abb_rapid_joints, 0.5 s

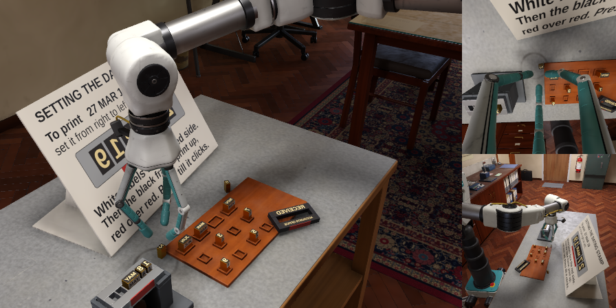R joints 88 12 -100 67 -89 78 7, 585 51 78, 0 0 -100, -67 -74 0, 28, tips 0 -21 200, 18 10 199, -18 10 200. Torso joints 381. Base. Camera 190 571 650, 37 -75 -55, -89 -45 0
MoveAbsJ [87.9,12.1,-100.4,66.7,-88.7,78.4,7.0], vmax, fine, tool0;
g_MoveTo 28.2;
Set_thumb [0.0,-20.6,199.7];
Set_index [17.8,10.4,199.5];
Set_middle [-17.6,10.3,199.6];
Set_torso [381.2];
Set_base [0.0,0.0,0.0];

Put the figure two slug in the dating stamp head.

MoveAbsJ [85.6,12.6,-101.1,65.5,-89.7,76.4,-2.5], vmax, fine, tool0;
Set_thumb [0.0,-20.2,199.7];
Set_index [17.4,10.4,199.6];
Set_middle [-17.4,10.1,199.6];
